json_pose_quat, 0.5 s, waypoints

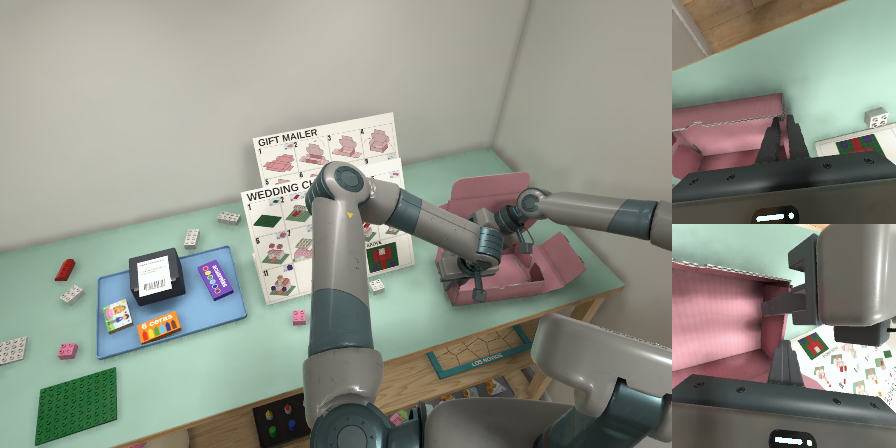R 668 50 82, -2 65 -76, -21 74 64, 0. L 613 36 33, 35 10 -93, -28 96 0, 13. Base. Camera -167 222 987, 71 10 -70, 13 -99 -1
{"right": {"position": [0.668, 0.050, 0.082], "rotation": [0.027, -0.105, 0.932, 0.347], "gripper": 0.000}, "left": {"position": [0.613, 0.036, 0.033], "rotation": [0.182, -0.137, 0.974, 0.026], "gripper": 0.013}, "base": [0.000, 0.000, 0.000]}

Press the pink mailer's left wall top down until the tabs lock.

{"right": {"position": [0.668, 0.049, 0.092], "rotation": [0.028, -0.107, 0.938, 0.329], "gripper": 0.040}, "left": {"position": [0.615, 0.037, 0.032], "rotation": [0.181, -0.137, 0.973, 0.027], "gripper": 0.007}, "base": [0.000, 0.000, 0.001]}
